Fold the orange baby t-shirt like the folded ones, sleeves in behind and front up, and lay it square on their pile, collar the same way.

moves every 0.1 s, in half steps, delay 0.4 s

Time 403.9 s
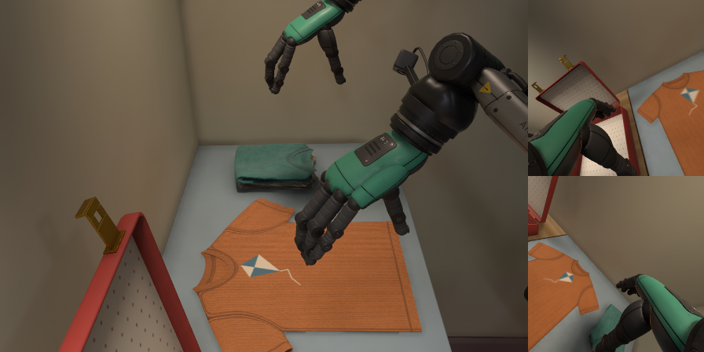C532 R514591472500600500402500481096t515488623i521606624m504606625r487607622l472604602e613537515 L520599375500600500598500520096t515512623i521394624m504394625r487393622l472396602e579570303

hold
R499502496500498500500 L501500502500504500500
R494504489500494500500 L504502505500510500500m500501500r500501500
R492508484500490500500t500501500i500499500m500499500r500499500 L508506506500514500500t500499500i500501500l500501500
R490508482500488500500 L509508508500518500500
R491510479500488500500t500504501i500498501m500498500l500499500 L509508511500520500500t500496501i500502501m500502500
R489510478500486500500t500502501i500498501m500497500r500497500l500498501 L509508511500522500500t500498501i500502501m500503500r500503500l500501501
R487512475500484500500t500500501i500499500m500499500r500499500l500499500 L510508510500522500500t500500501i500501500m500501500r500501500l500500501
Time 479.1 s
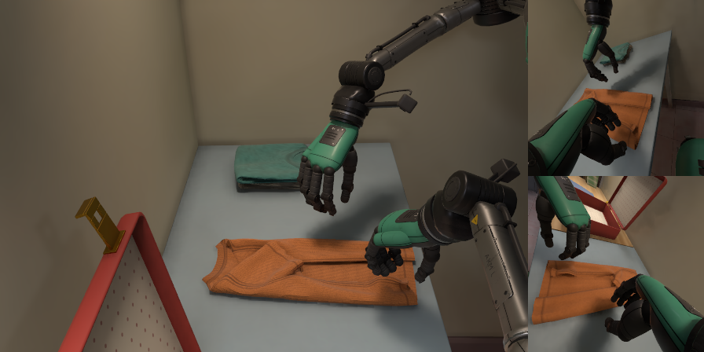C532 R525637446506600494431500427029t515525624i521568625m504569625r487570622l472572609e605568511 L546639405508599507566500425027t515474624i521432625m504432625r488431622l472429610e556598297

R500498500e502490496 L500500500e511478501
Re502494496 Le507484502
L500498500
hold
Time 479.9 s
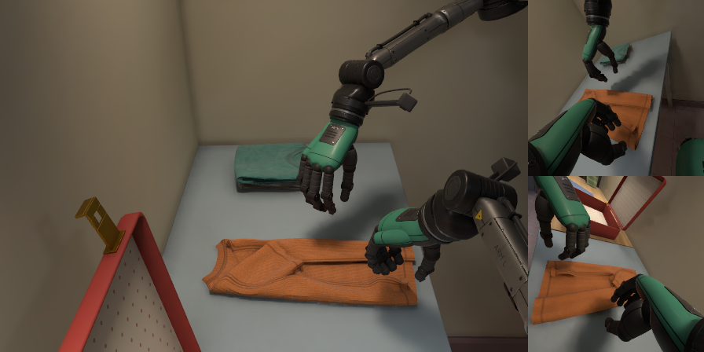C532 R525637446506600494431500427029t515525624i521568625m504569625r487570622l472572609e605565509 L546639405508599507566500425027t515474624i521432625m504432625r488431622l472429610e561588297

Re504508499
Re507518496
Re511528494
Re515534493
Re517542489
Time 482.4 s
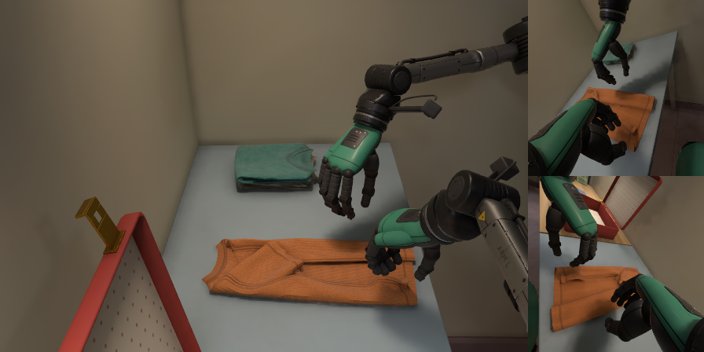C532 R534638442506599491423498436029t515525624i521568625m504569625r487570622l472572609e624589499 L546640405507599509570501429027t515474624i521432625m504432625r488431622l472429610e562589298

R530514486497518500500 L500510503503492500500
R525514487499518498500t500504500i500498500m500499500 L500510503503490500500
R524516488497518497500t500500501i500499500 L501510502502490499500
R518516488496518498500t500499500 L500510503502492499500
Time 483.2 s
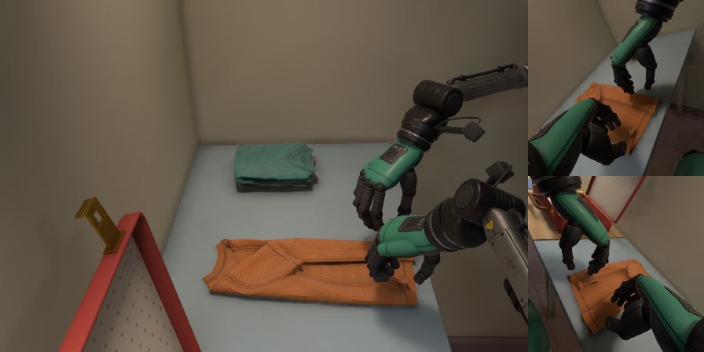C532 R547643435503599486410497457026t515527624i521567625m504568625r487569621l473571609e642593491 L546643406507599513579503438027t515474624i521432625m504432625r488431622l472429610e565594299

R506522495498506501500 L500524503501492502500
R502520499500504500500 L500520500
R500516500 L500516500501498502500
R499512498 L500512500
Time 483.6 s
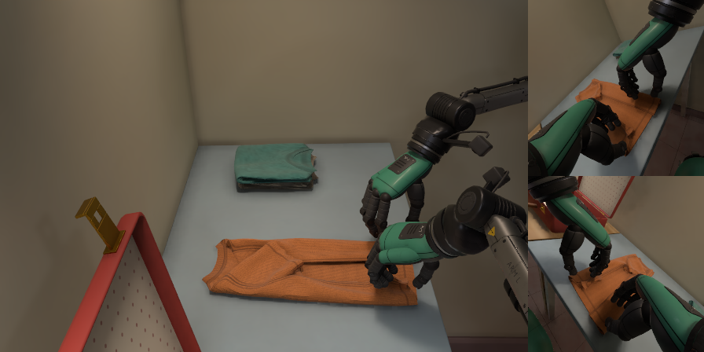C532 R549647433501599484406496467027t515526624i521567625m504568625r487569621l473571609e648596486 L546647407506599515582504443027t515474624i521432625m504432625r488431622l472429610e567597300

R500510500 L500510500
R500508500 L500508500
R500506500 L501506502
R500504500
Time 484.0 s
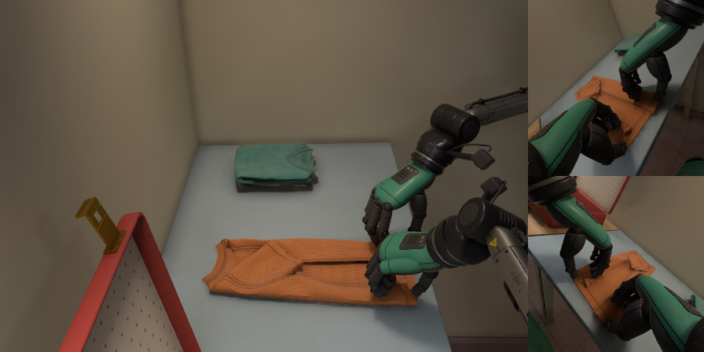C532 R550651433500599484405495470028t515526624i521567625m504568625r487569621l473571609e649597483 L546651408504599516584505446027t515474624i521432625m504432625r488431622l472429610e569599301

L500502500
hold
hold
R500504500
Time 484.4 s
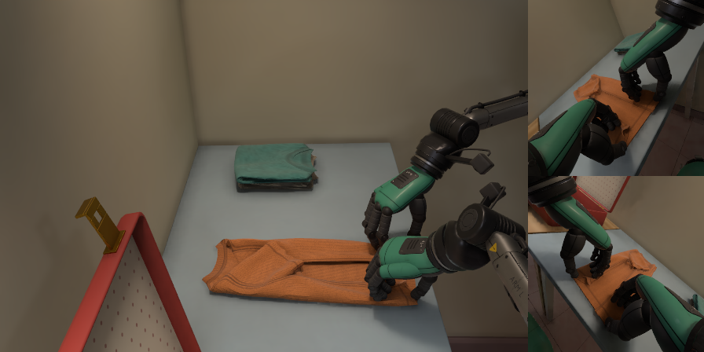C532 R550653432500599484405495470028t515525624i521567625m504568625r487569621l473571609e649598483 L546653408504599516584506446027t515474624i521432625m504432625r488432622l472429610e569600301

R500506500t500502500i500498500m500498500r500498500l500498500 Lt500498500i500502500m500502500r500502500l500502500
Rt500506499m500499500r500494500l500494500 L500504500t501494499m500501500r500505500l500506500
Rt501512497i500494499m500497499 Lt501487497i500506499m500503499r500505500
Rt501516496i500492498m500496499r500496500l500495500 Lt501483496i500508498m500505499r500504500
Rt501514496i499492498m500495499r500497500 Lt501485496i500508498m500505499r500503500l500502500
Rt501511497i499494498m500495499l500498500 L502502499i500506498m500504499r500503500l500503500
Rt501509497i500495498m500495499r500497500l500498500 Lt501495498i500505499m500504499r500504500l500504500
Rt500507498i500495499l500497500 Lt500497499m500503500r500504500
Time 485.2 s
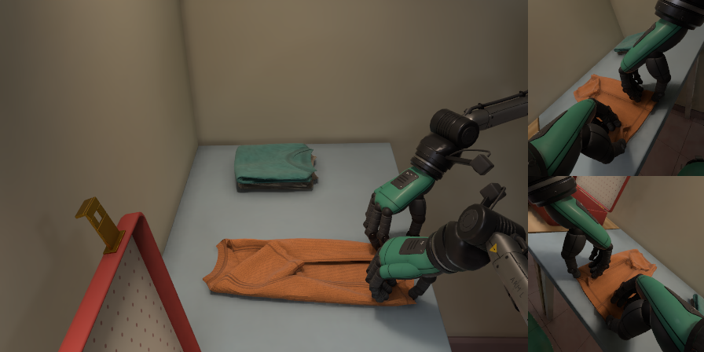C532 R550653432500599484405495469020t516531623i521565625m504566625r487564622l473566609e649598482 L546653408504599516584506446019t516468623i521435625m504434625r488435622l472434610e570600301

Rt501509496i500493498m500495499r500497500 Lt500494498i499506499m500503500l500502500
Rt501510496i500492498l500498500 Lt501492497i499507498m500503500r500503500l500502500
Rt501514494i500490496m500494498r500498500l500498500 Lt501488495i499509497m500504499r500503500l500502500
Rt501516493i499488496m501494498r500498500l500498500 Lt502487495i500510497m500504499r500503500l500502500
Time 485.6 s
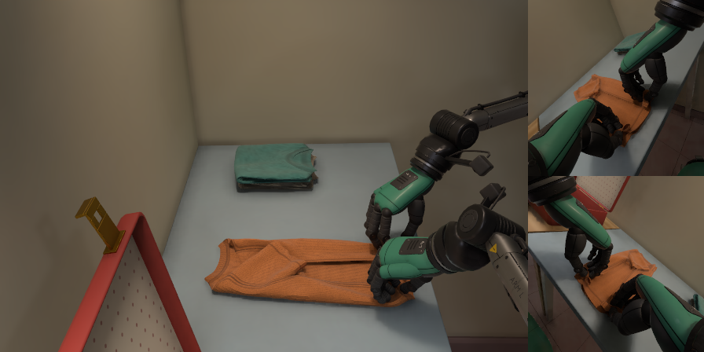C532 R550653432500599484405495469003t517543620i521559623m504562624r487561621l473563609e649598482 L546653408504599516584506446001t516456620i521441623m504439623r488439622l472438610e570600301

Rt501518492i499487496m501493498r500498500l500498500 Lt502484493i500512496m500505499
Rt502519491i499486495 Lt502482491i500514495m500505498r500503500l500502500
Rt502520490i499485494m500492497r500498500l500498500 Lt502481490i499515494m501505498l500502500
Rt502521490m500491497r500498500 Lt502480490i498516494m501505498r500503499l501502500
Ri499484494
Rl500499500 Lt503480490
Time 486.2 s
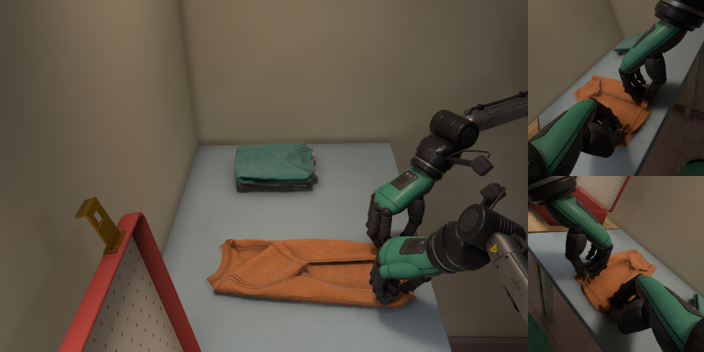C532 R550653432500599484405495469000t517543621i521558625m504560624r487556621l472558609e649598482 L546653408504599516584506446000t516455621i521442625m504444623r488443622l472442610e570600301

Rt502522489m500491497r500498500l500499500 Li500517494m500506498r500502500l500501500
Ri499483494l500499500 Lt503480490i500517493
Ri499483493m501491496l500499500 Lt503479489r500502500l500502500
R501504502500502500500t502523488m501490496r500499500l500499500 Li498518493m500506498
Ri500482493r500499500l500499500
hold
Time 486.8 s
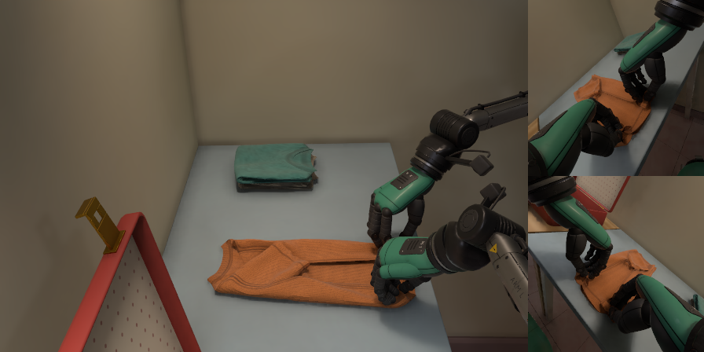C532 R550653432500599484405495469000t517543621i521558625m504558625r487554622l472556609e649598482 L546653408504599516584506446000t516454621i522442625m504445624r488446622l473444610e570600301

Lt503478489m501506498r500502500
Rt503524488r500499500l500499500
Lm501506497l500501500
Lt503477488i499519492m500507497
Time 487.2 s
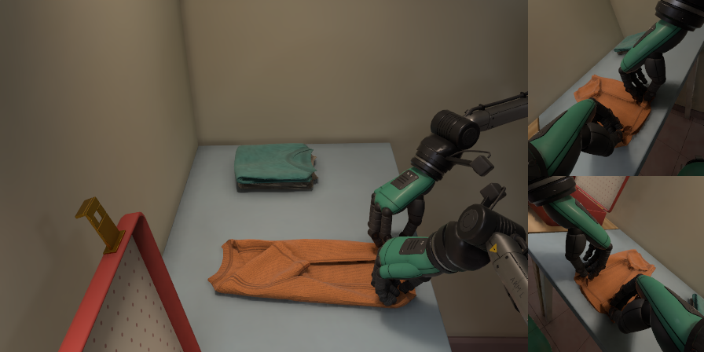C532 R550653432499599484405494470000t516543622i520558625m504558625r487553622l472554609e650598482 L546653408504599516584506446000t516455621i521442625m504446624r488447622l473446610e570600301

hold
hold
hold
Lr500501500
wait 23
R501498502 L500498500
R501494502 L500492500499498498500
R500488500499500498500m501490496 L500486500e490492500
R500482500r500499500 L500482500500498497500
R498478501500502497500t503525488 L499480498
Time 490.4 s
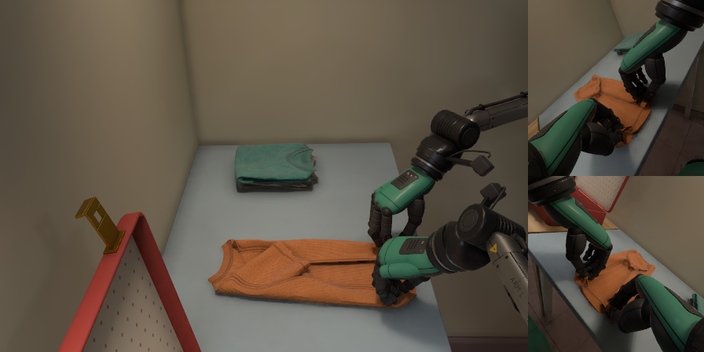C532 R550653432499599484405494470000t516543622i520558625m504558625r487552622l472553609e650598482 L546653408504599516584506446000t516454621i522442626m503447624r487449622l473447610e570600301

R498476501499502496500 L497478500500498497500
R496474501497502497500 L497476500500498497500
R494474502497504497500i500481492m500490495l501499500 L496472501502498496500
R491472502497504497500m500489495r500499500 L493470501502496496500
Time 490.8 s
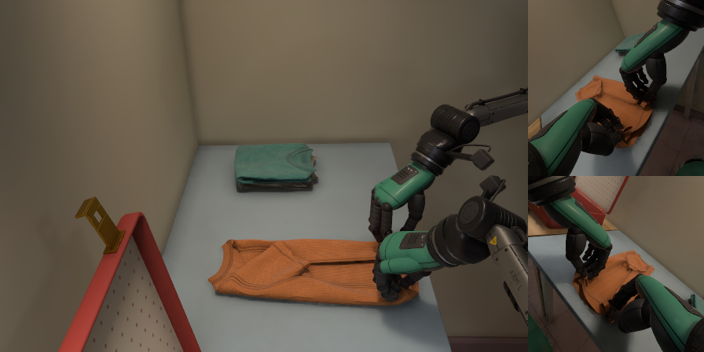C532 R550650433500599483405495471000t516543622i520558625m504557625r487551622l472553609e650597483 L546650408505599516585504447000t516454621i522442626m503447624r488449622l473447610e568599301

R488470502497504497500 L490470500502496496500
R487470503497504497500t502525487 L487470500502496499500
R484470503499506498500 L484472500500494497500
R484470503499506498500 L483472501502494496500
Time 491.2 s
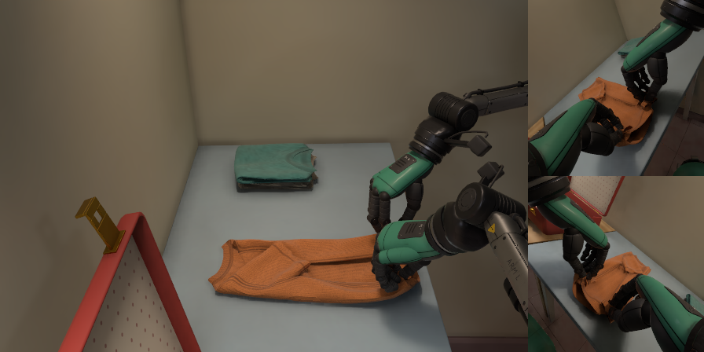C532 R549645433502598482404497473000t517543622i520558626m504557626r487551622l472553609e648597484 L545644408507598517586503449000t516454621i522442626m503447624r488449622l473447610e567597301

R483472504497504497500 L481472502
R483474504497504497500 L483474501502496499500
R483476504 L483476501500496497500e487486503
R484478503499504498500 L484478503500496497500
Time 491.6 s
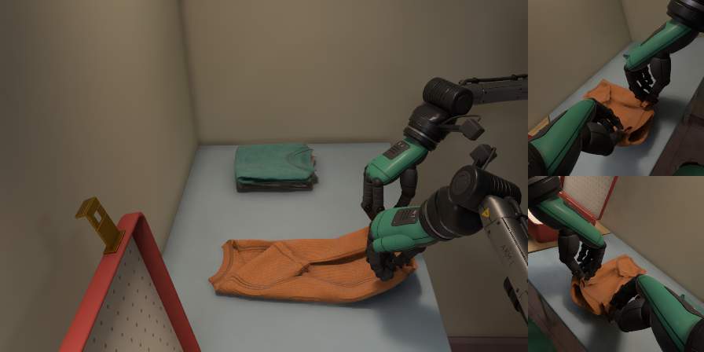C532 R546639433503598480403498476000t517543622i521558626m503557626r487550622l473552609e645599484 L542638408508598518588501452000t516454621i522442626m503447624r488449622l473447610e565596302

R486484501 L486482501
R493490501 L492490499
hold
hold
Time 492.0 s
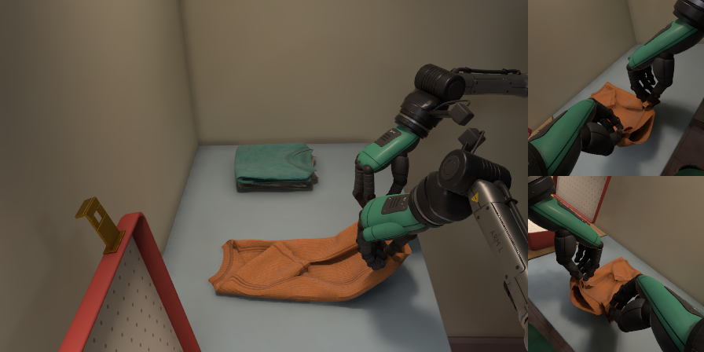C532 R542633434504598479402500479000t517543622i521558626m503557626r487550622l473552609e640600485 L539633408510598519589500455000t516454621i522442626m503447624r488449622l473447610e563594302

R500500500
L500500500502500499500
hold
L500500500
hold
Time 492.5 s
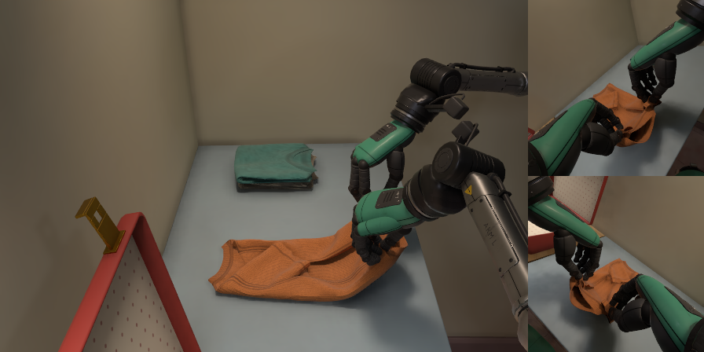C532 R541632434505598478402500480000t517543622i521558626m503557626r487550622l473552609e638601486 L537631408510598520589500455000t516454621i522442626m503447624r488449622l473447610e562593303

hold
hold
hold
hold
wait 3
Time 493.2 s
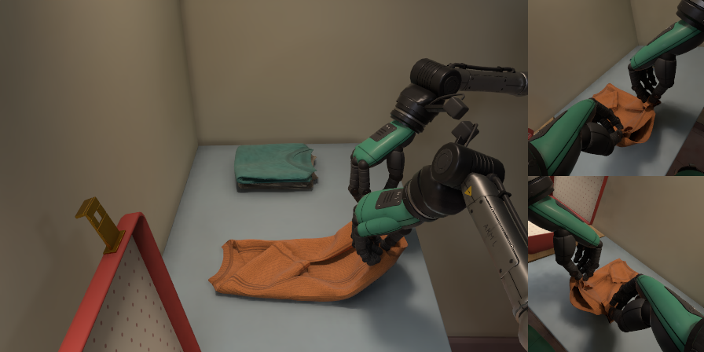C532 R541632434504598478402500480000t517543622i521558626m503557626r487550622l473552609e638601486 L537631409510597520589500455000t516454621i522442626m503447624r488449622l473447610e562593303

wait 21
R493492501499502498500 L493492501500498500500
R484484503 L486482501
R477476503499502498500 L477476503500496497500
R473474504497504497500 L474474503502496496500
R468474505497504497500 L470474504502496496500
R465474505497504497500 L464474504502496496500
R463476505497506497500 L463476505502496496500
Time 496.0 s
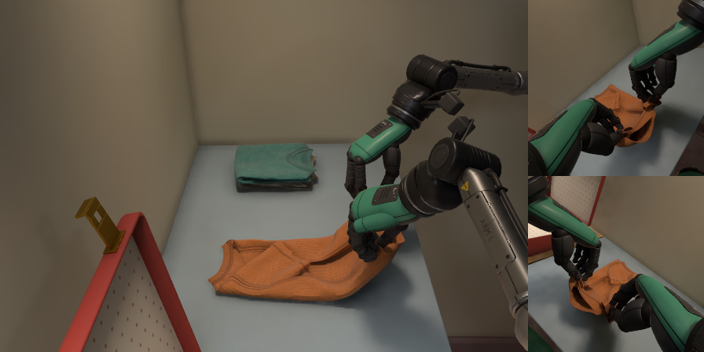C532 R539630435505597478402501481000t517543622i521558626m503557626r487550622l473552609e635601486 L535629409510597520590500456000t516454621i522442626m503447624r488449622l473447610e562592303

R458478506496506495500 L460478505502494496500
R455480506496506495500 L457482504501494494500
R455482506498506494500 L454484504501494494500e483482514
R457486507499506496500 L455486506501494494500
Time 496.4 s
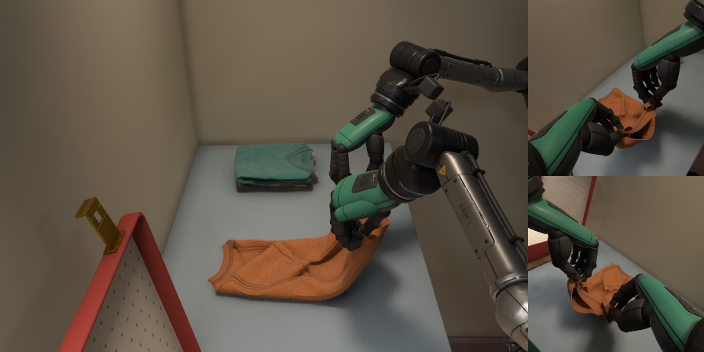C532 R532624436507597476401503484000t517543622i521558626m503557626r487550622l473552609e627602488 L529624410513597522591497459000t516454621i522442626m503447624r488449622l473447610e559590305

R457488507499504496500i499481492 L455486506502494496500
R460490505497504497500t503525487i499480492m501495498l500499500 L460490505502496496500
R463492505497504497500 L464494504500496497500
R467496504497504497500r500499500 L467496504500496497500
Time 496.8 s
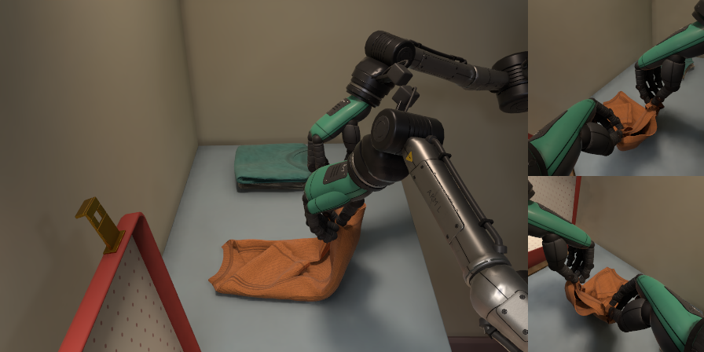C532 R523621437509596474401507488000t516544622i521558626m504553624r487550622l473552609e615603488 L520620411516596523593494463000t516454621i522442626m503447624r488449622l473447610e556587308

R474498503499504498500 L471496503500496497500
R486498501t503522488i497478491l500499500
R496498501500502500500m500497499 L494498499
hold
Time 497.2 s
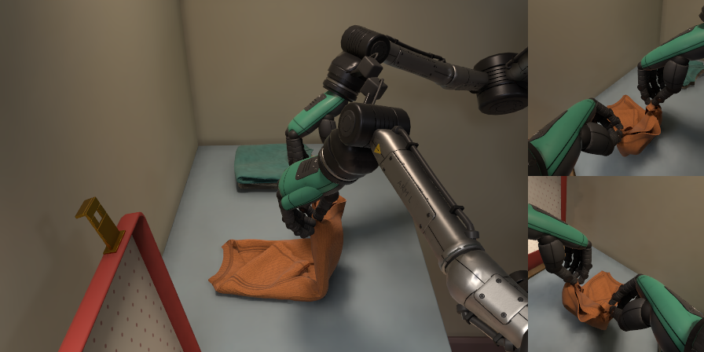C532 R514619438512595472401509491000t516547621i522559626m505548622r487550622l473552609e606603487 L511619412518595524594491466000t516454621i522442626m503447624r488449622l473447610e554585311

L502500499
Rr500499500
L500500500
R500498500e492510499 L500498500e493502501
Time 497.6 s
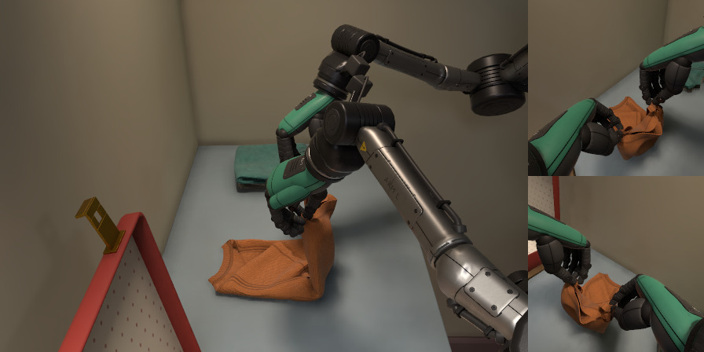C532 R512619438512595471401510492000t515548621i520559627m504548622r487549622l473551609e602603486 L508618412519595524594490467000t516454621i522442626m503447624r488449622l473447610e553584313

Re487520500 L500496500e489510499
R500498500e484526503 Le487520500
Re481526505 Le486524501
Re477530506 Le483528501
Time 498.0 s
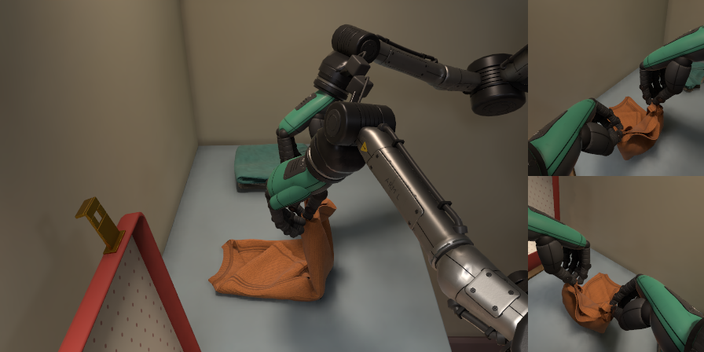C532 R512619438512595472401510492000t514548621i520559627m504548623r487548622l473551609e602603486 L508618412519595524594490467000t516454621i522442626m503447624r488449622l473447610e553584313

Re475532508 Le481530502
Re472532507 Le480530504
R502498499e474532506 Le480528504
Re473532504 Le481528505
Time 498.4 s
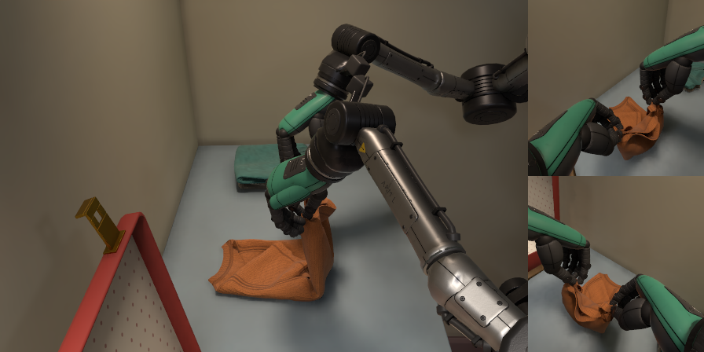C532 R512619438512595472401510492000t514548621i520559627m504548623r487548622l473551609e599608487 L508618412519595524594490467000t516454621i522442626m503447624r488449622l473447610e550588313

R500498500e475526505 L500498500e484524506
R500500500e480520504 L500500500e485520504
Re486514501 L501500502499502498500e490514503
R502502499 Le494510502
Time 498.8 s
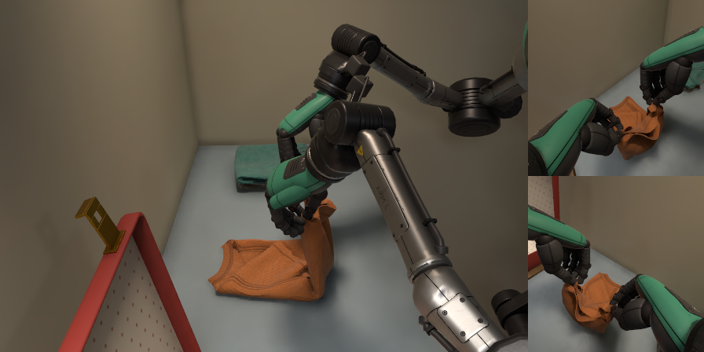C532 R512619438512595472401510493000t514548621i520559627m504548623r487548622l473551609e595615488 L508618412519595524594490467000t516454621i522442626m503447624r488449622l473447610e546594313

R501500502 L500500500500500500500
L502500499
R500500500
hold
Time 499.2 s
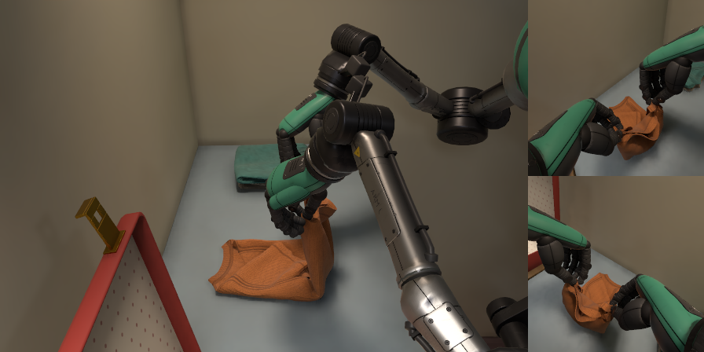C532 R512619438512595472401510492000t514548621i520559627m504548623r487548622l473551609e590619489 L508618412519595524594489467000t516454621i522442626m503447624r488449622l473447610e543599314

hold
hold
hold
hold
hold
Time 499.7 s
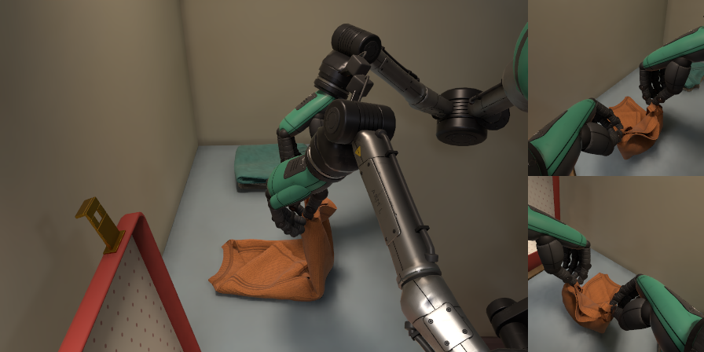C532 R512619438512595471401510492000t514548621i520559627m504548623r487548622l473551609e590620489 L509618412519595524594490467000t516454621i522442626m503447624r488449622l473447610e543599314

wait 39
R493502501500500497500 L493502501
R486504501499502496500 L484504503500498497500
R478506502499502496500 L478506502501498494500
R476508502501502494500 L476508502499496493500
R474508503501504494500 L476510502
R474510503499504496500 L474510503499496496500
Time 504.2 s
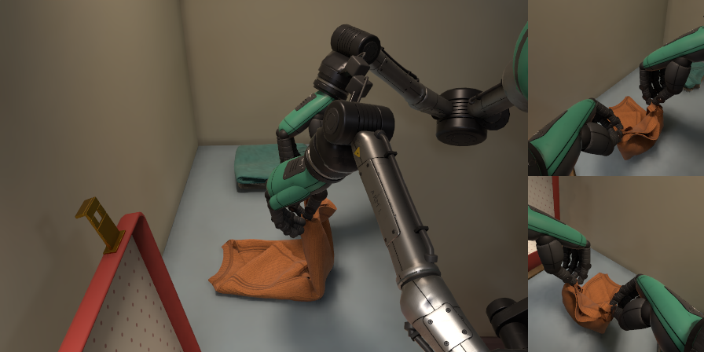C532 R511619438512595472401511492000t514548621i520559627m504548623r487548622l473551609e590620489 L508619412519595524594489467000t516454621i522442626m503447624r488449622l473447610e543599315

R473514502498504494500 L471512503498496494500
R471516503499504493500 L470514501499496493500
R470518504499506493500 L470518501499496493500
R468518503499506493500 L468520503499494493500
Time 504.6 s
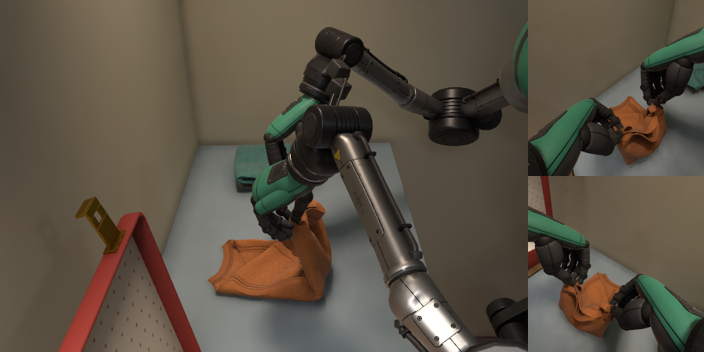C532 R506621439516594471401515494000t514548621i520559627m504548623r487548622l473551609e585619488 L503620413523594524594485469000t516454621i522442626m503447624r488449622l473447610e543599317

R468520503499504493500 L468522503499494493500
R470522504499504493500 L470522504498494491500
R470526504498506491500 L468526503498496491500
R470528504498506491500 L470528504499496493500
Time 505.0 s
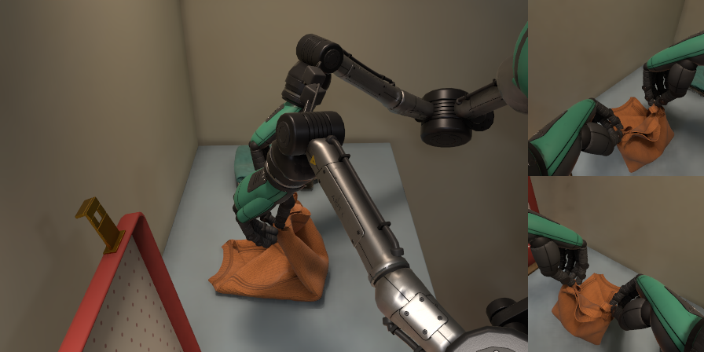C532 R500624440520593470402520497000t514548621i520559627m504548623r487548622l473551609e581618486 L497623413527593524594480472000t516454621i522442626m503447624r488449622l473447610e542599320

R471530506499504493500 L471530503501494492500
R473530504499504493500 L474530503500494490500
R477530503498504491500 L476530502498496491500
R481530502499504493500 L478528502498496494500
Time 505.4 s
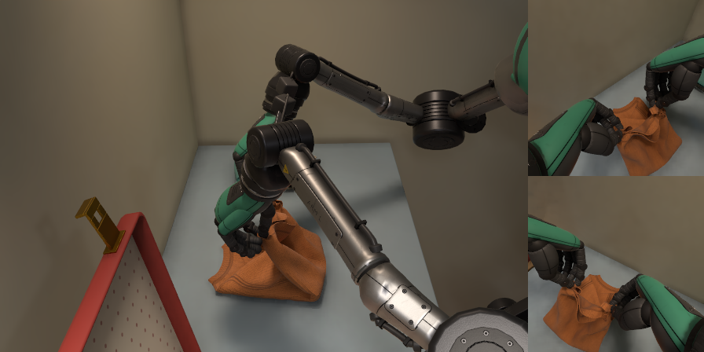C532 R494629440525592468403526500000t514548621i520559627m504548623r487548622l473551609e576618483 L491628414532592524593474475000t516454621i522442626m503447624r488449622l473447610e541598325

R484528503501504494500 L483528501499498496500
R486526501502502493500 L486526501499498496500
R487524500 L488524502498498494500
R490524500502500496500 L490524500
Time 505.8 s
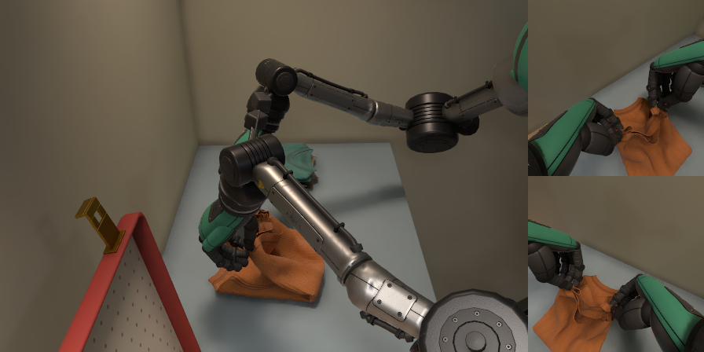C532 R488635441530589466405532503000t514548621i520559627m504548623r487548622l473551609e572618480 L485635414538589524592467479000t516454621i522442626m503447624r488449622l473447610e541598331

R493522501502502496500 L493522501497500497500e499490514
R494520499501502494500 L493520501497500497500e497486513
R496516501 L494516502497498497500e496486511
R496516501500500497500 L497516500e499494508
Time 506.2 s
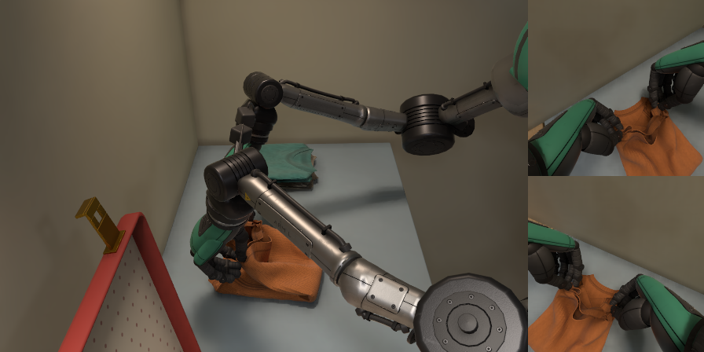C532 R485641442533588466407537504000t514548621i520559627m504548623r487548622l473551609e570618477 L482641415541588524591463481000t516454621i522442626m503447624r488449622l473447610e542598335

L497508500e500496503
hold
hold
hold
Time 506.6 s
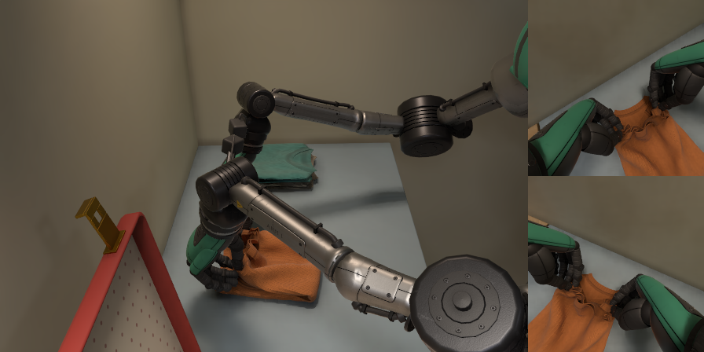C532 R484646442536587467409540505000t514548621i520559627m504548623r487548622l473551609e568618476 L481645415544587523590460482000t516454621i522442626m503447624r488449622l473447610e541595338

hold
hold
hold
hold
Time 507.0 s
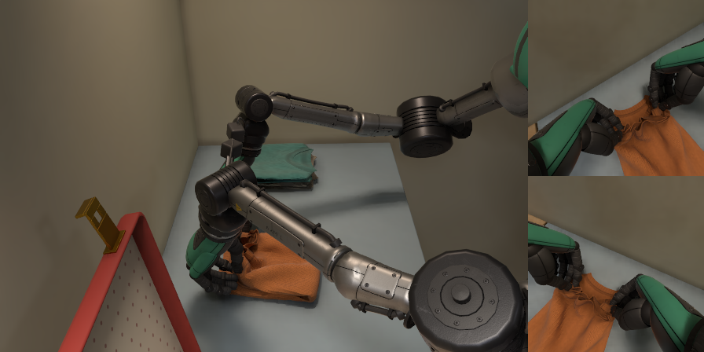C532 R484647442537587467409541505000t514548621i520559627m504548623r487548622l473551609e568617476 L480646415543587522590460482000t516454621i522442626m503447624r488449622l473447610e541595339

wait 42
R498500501 L499498496
R495500504500500503500 L496500493501500502500
R494500505501500504500 L495500491e496492485
R494498505501500504500 L496500493501500504500e494490484
R495498504501500504500 L496498495e497496487
R494498502499500506500t504521489 L496500495499500506500m501506497e500502490
R494500502501500507500t503514493i500482493m500500499r500502500l500502500 L496500498501500507500t502484493i498514495m501504498r500499500l500499500
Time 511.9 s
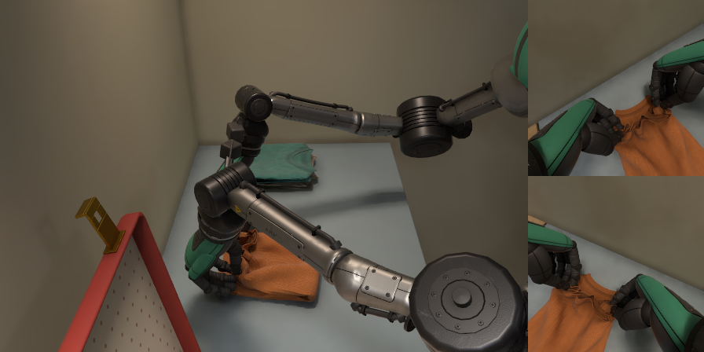C532 R483647442536587467408540505000t514548621i520559627m504548623r487548622l473551609e568617476 L480647414543587523590460482000t516454621i522442626m503447624r488449622l473447610e541595338

R494498502503500510500t502500500i501491497m500505502r500506500l499505500 L494498499502500512500t500499500i498506498m501498500r500495500l500495500
R496500501503500510500t501488503i501499499m500509502r500510500l499510500 L496500501502502512500t499510502i499499499m501495501r500493500
R494500499502500512500i500498499m500508503r500507500l500506500 L494500499500502510500t499511503r500494500l500495499
R493500501502500512500t500484503i499502499m500509502r500507500l500507500 L494502502500500510500t499513502i500496500m500494501r500494500l500495499
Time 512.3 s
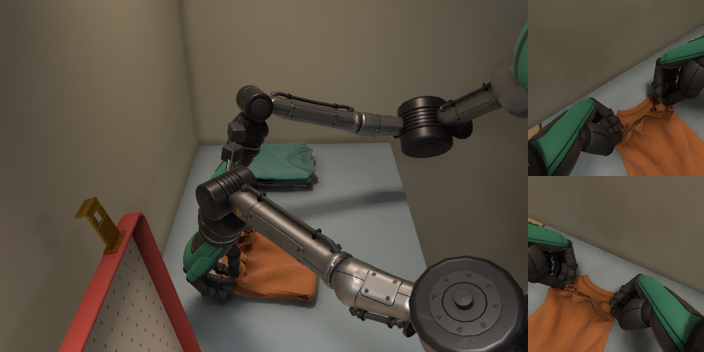C532 R481647443533589467407536505000t514548621i520559627m504548623r487548622l473551609e568618476 L479647413540589523591464482000t516454621i522442626m503447624r488449622l473447610e540594335

R494500502502500512500t499493502i500502500m500504501r500503500l501503500 L494502502502500512500t500507501l500494500
R494500499502500512500t499495500i500505500m500505500r500505500l500506500 L494500502502500512500t500504500i500496500m500496500r500495500l500494500
R494500499502500512500t500500499i500502500m500502500r500502500l500503500 L494500499500500510500i500498500
R494500499503500510500t500497500i500505500m500505500r500505500l500505500 L496500501499500511500t500503500i500496500m500496500r500496500l500496500
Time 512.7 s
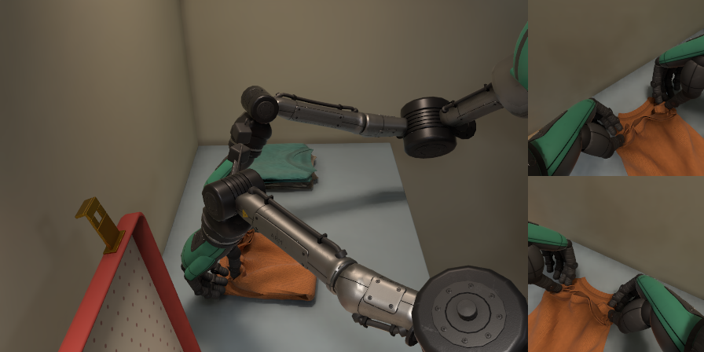C532 R480647443526592469404529506005t516538624i521558626m504557625r487557622l472559609e570619477 L477647413533591523594471481007t515464624i521442625m504442625r488442622l473442609e540595333

R496500501503500510500t500498500i500502500m500502500r500502500l500502500 L496500501500500513500m500497500
R496500501500500510500t500496500i500505500m500504500r500505500l500504500 L496500501502500512500t500504500i500496500m500496500r500496500l500496500
R497500503500500510500t500498500i500502500m500502500r500502500l500502500 L494498499502500509500
R496494501t500497500i500503500m500503500r500503500l500503500 L493494498501500507500
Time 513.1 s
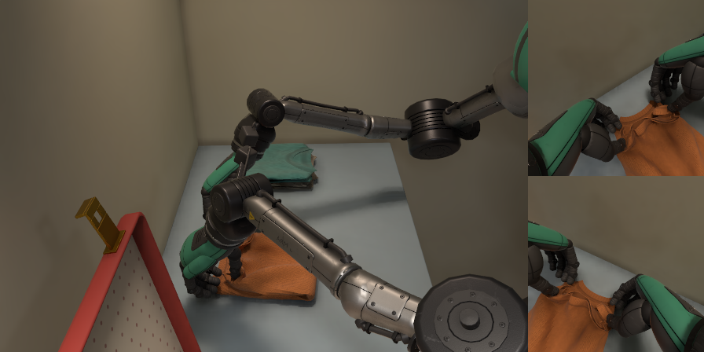C532 R478647443518594470402521506016t515532624i521562625m504562626r487562622l472565609e572620477 L475647413526594524596479480017t515469624i521437625m504437625r488437622l473435609e541596331

R496488501501500504500 L495488497t500502500i500499500m500499500r500498500l500498500
R495484504t500498500i500502500m500502500r500502500l500502500 L495484497500500503500i500499500m500499500r500499500
R495480504501500504500t500498500i500502500 L496480498i500498500m500498500r500499500
R497476503m500501500 L497478497501500504500t500501500i500499500m500499500
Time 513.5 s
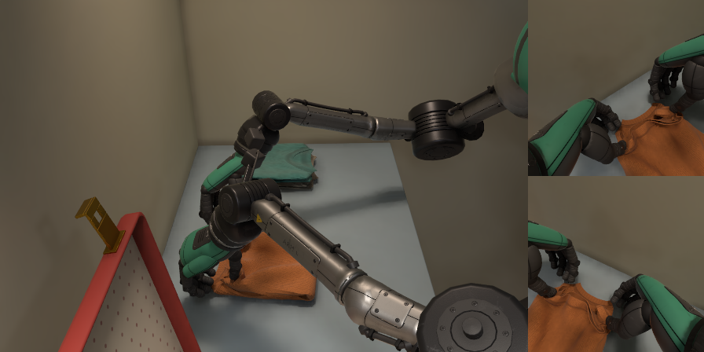C532 R477647444512595471401514506023t515528624i521566625m504566626r487567622l472569609e575621478 L474647414519595525597486480025t515473624i521433625m504433625r488432622l473431609e541597329

R498476501500498503500 L500476497
R503478500501496504500 L503478495500504503500
R508482501502494506500 L506480495500506503500
R517482502504494505500 L513482494499506506500
